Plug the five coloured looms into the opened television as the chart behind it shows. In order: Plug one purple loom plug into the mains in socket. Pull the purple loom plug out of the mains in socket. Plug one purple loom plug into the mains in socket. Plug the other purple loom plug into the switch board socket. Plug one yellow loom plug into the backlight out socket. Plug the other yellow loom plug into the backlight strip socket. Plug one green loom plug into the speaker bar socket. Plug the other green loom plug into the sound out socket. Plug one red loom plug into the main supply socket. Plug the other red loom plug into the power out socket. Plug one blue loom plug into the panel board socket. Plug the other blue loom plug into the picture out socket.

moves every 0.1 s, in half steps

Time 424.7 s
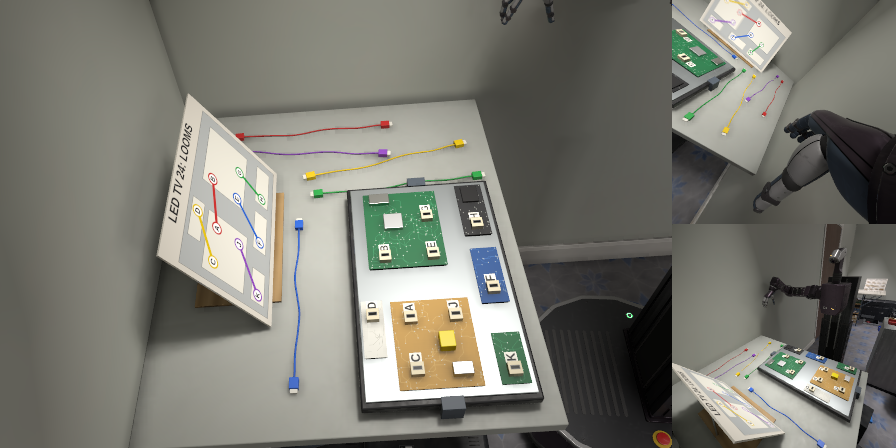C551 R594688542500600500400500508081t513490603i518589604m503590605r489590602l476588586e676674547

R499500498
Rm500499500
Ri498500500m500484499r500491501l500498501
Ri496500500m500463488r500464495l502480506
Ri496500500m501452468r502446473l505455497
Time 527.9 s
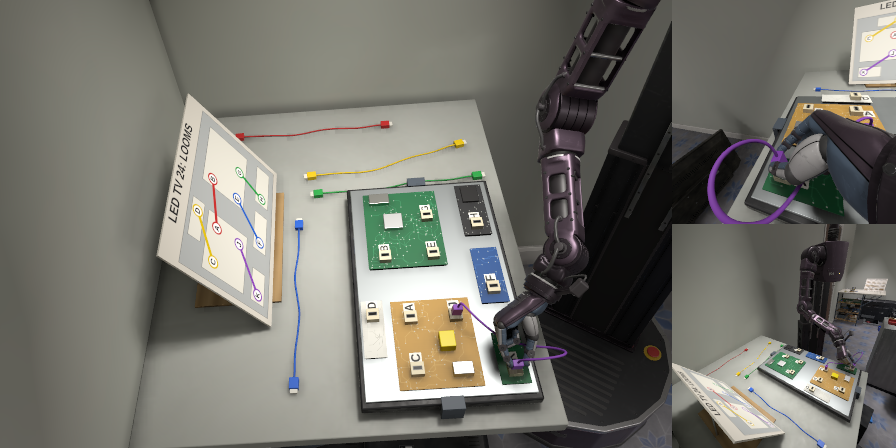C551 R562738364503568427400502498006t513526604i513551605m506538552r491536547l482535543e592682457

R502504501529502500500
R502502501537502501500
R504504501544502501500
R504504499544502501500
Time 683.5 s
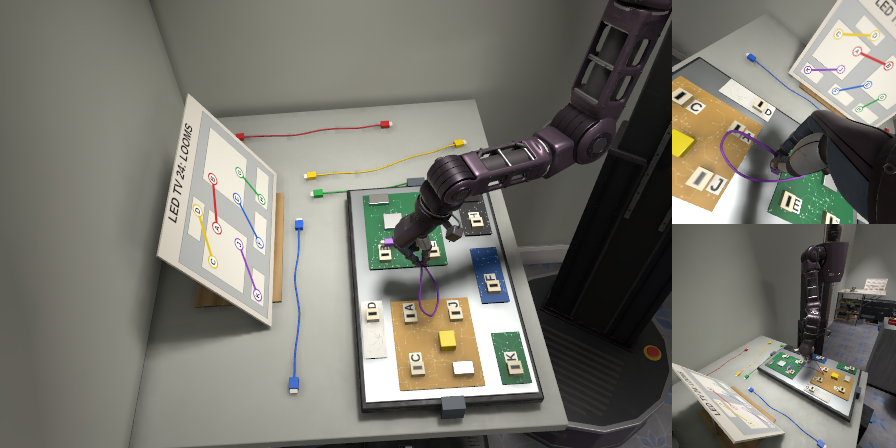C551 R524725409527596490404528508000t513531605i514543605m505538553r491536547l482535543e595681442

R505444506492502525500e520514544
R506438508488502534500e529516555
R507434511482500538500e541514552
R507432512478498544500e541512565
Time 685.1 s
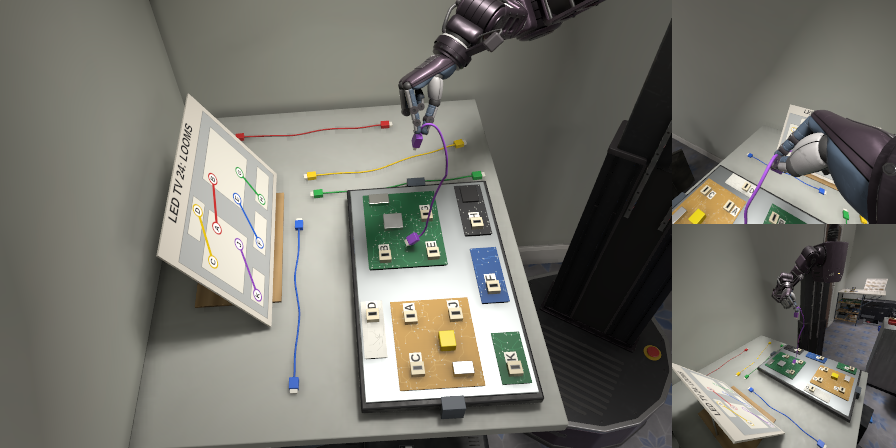C551 R523662434497580440402487488000t513531605i514543605m505538553r491536547l482535543e585662510

R499488592513510464500e488404582
R501512573513510471500e502430557
R503532547513508477500e505466526
R504552507513504483500e495492503
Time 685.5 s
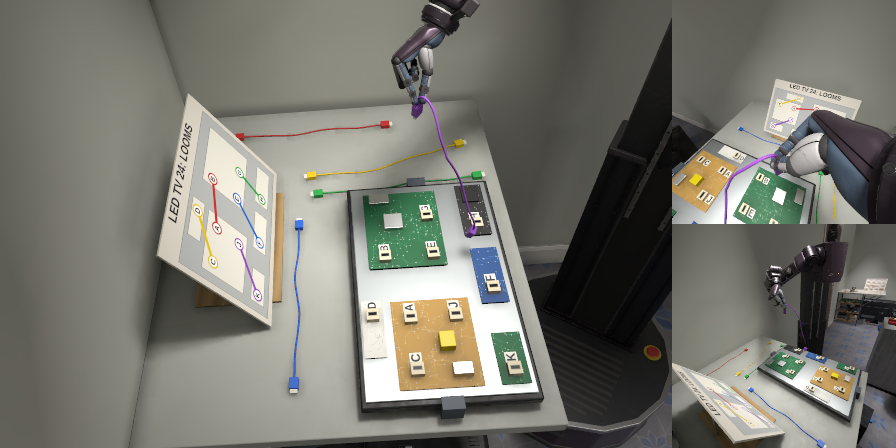C551 R523664450511584447401509494000t513531605i514543605m505538553r491536547l482535543e584648522

R504566472512500487500
R503576434512496493500
R500578410512494495500
R501574394511494497500
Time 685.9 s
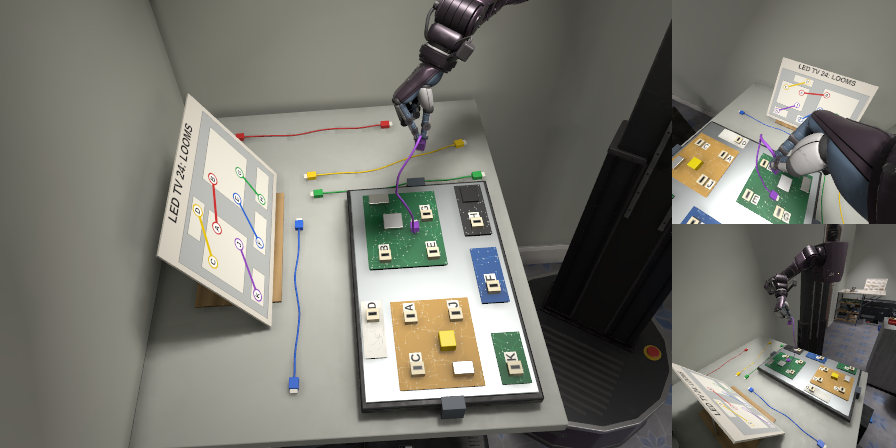C551 R524679439518587454402517493000t513531605i514543605m505538553r491536547l482535543e577650516

R501570387509494498500
R499568385506496502500
R501568387503496503500
R506570391499498504500
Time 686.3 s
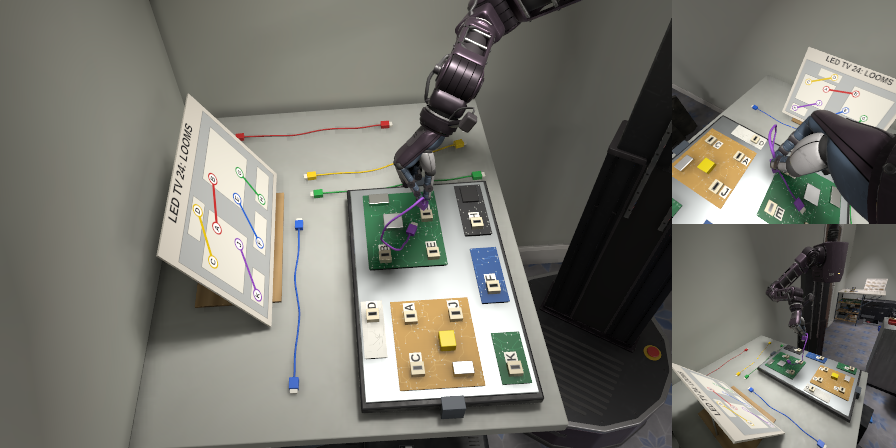C551 R524694417519589460402517491000t513531605i514543605m505538553r491536547l482535543e565658499

R512570399494500507500
R525576411489502507500
R539580426487502509500e565568436
R550584446485504508500
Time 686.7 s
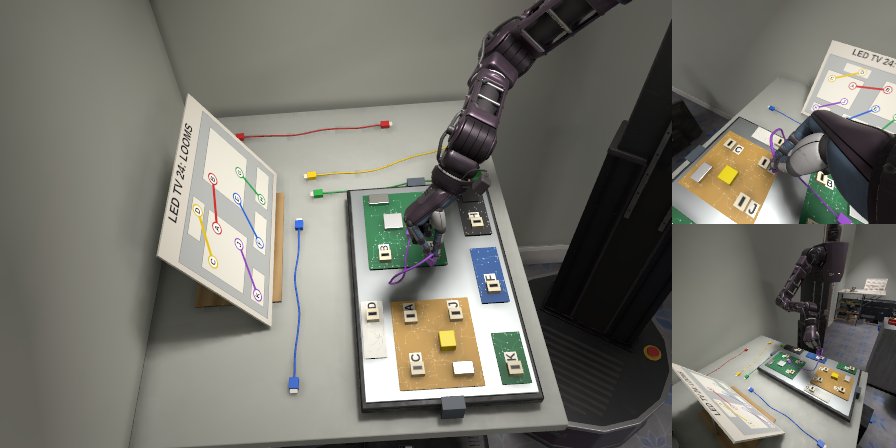C551 R527709399515588455401512491000t513531605i514543605m505538553r491536547l482535543e572671484

R555586462484506510500
R553580478487506509500
R545572489488504505500
R531558493493502504500
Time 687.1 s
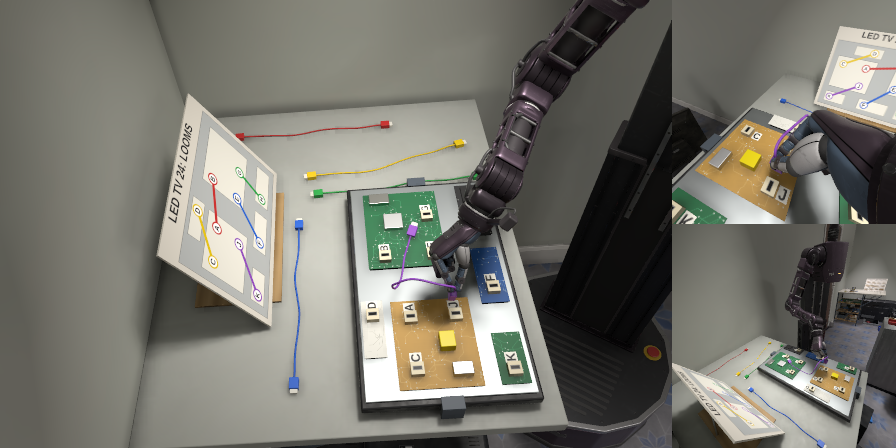C551 R538727393509583446400507493000t513531605i514543605m505538553r491536547l482535543e590680478

R518544497495502503500
R509528498
R504516499
R502508499
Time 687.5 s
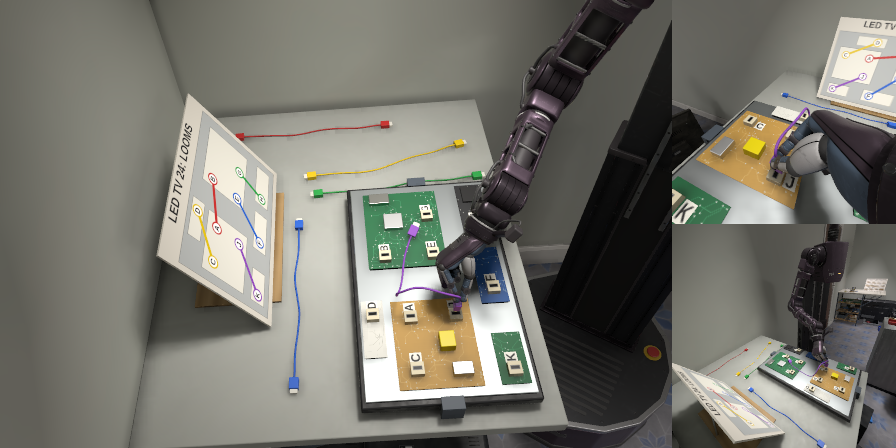C551 R540733393508583444400506494000t513531605i514543605m505538553r491536547l482535543e592681477

R501502498
hold
hold
hold
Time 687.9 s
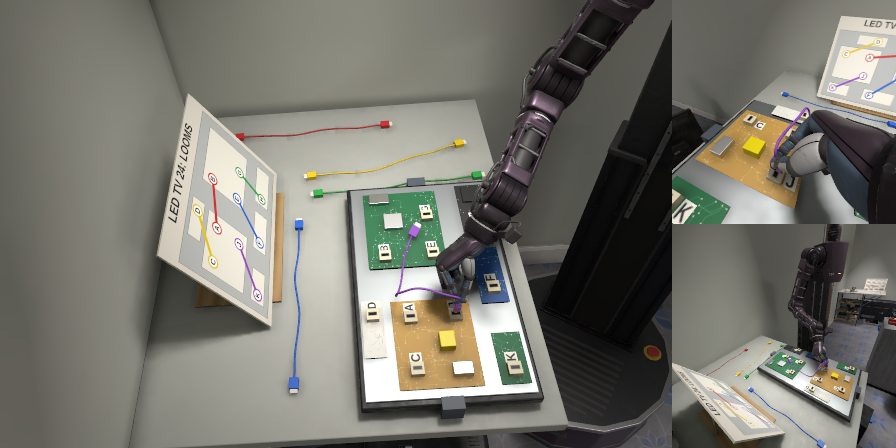C551 R540733393508583444400506494000t513531605i514543605m505538553r491536547l482535543e592681477

hold
hold
R502498499e492504506
Re491512508
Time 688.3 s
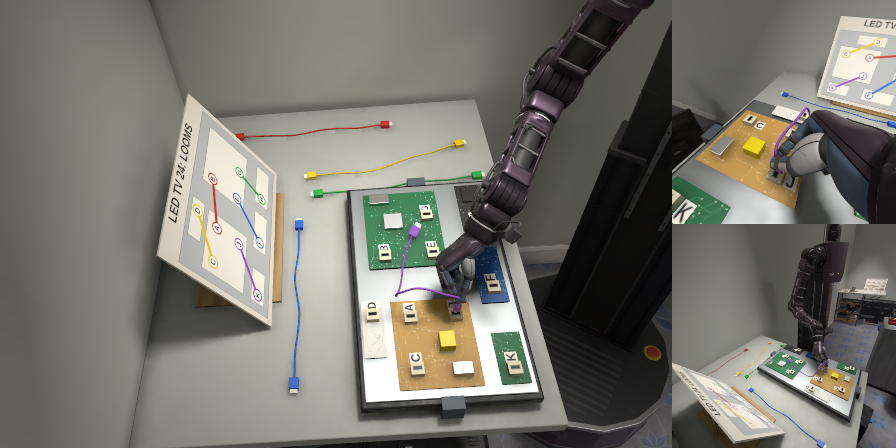C551 R540733393508583444400505494000t513531605i514543605m505538553r491536547l482535543e592681477

R500498500e493520510
Re495526509
Re493530510
Re491534510
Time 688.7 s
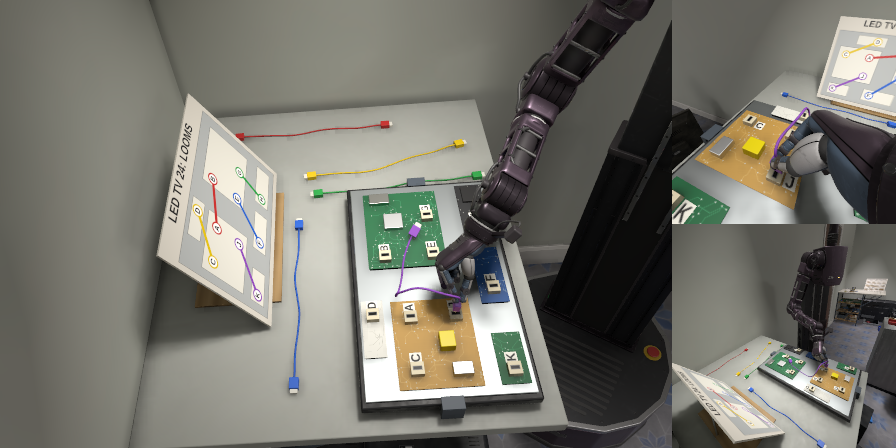C551 R540733393508583444400505494000t513531605i514543605m505538553r491536547l482535543e590686479

Re491536510
R502498499e489538509
Re489538509
Re489536507
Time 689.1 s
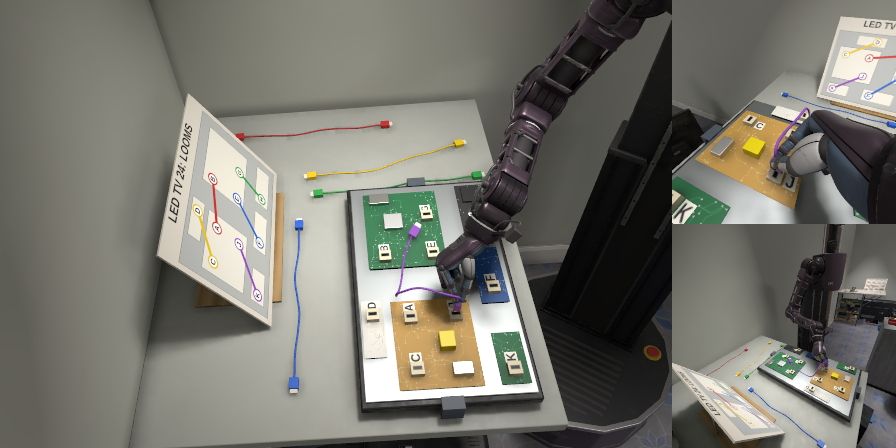C551 R540733393508583444400506494000t513531605i514543605m505538553r491536547l482535543e588694481

R501500498e490534505
Re491530503
Re491526503
R502500499e493520502
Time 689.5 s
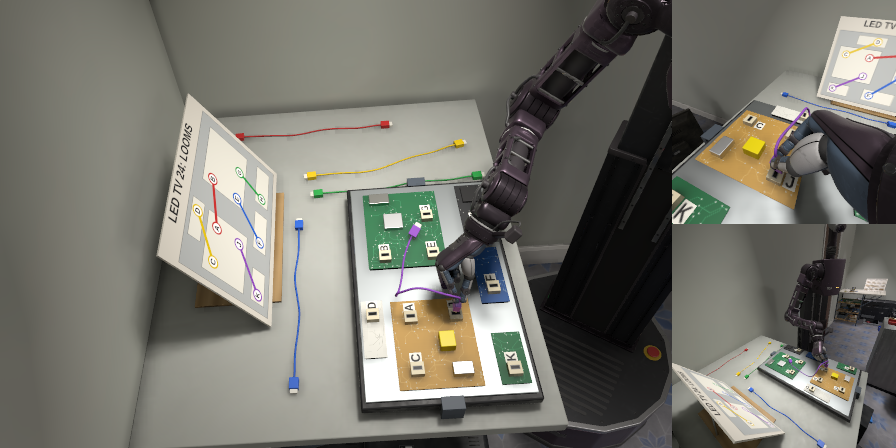C551 R540733393508583444400506494000t513531605i514543605m505538553r491536547l482535543e587701482

Re495512503
hold
hold
hold
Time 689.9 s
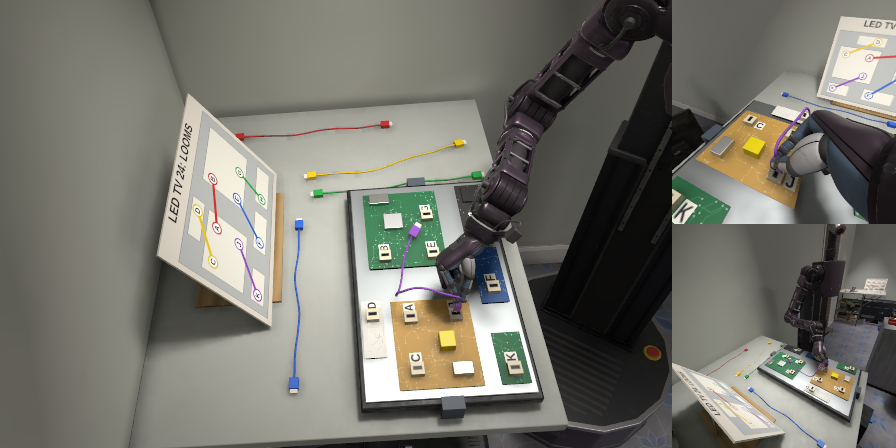C551 R540733393508583444400506494000t513531605i514543605m505538553r491536547l482535543e586702482

R501502498500496500500t501514495i502488495
R501500498500492500500
R500498500500486500500t501515495i502487495
R498498499500478500500
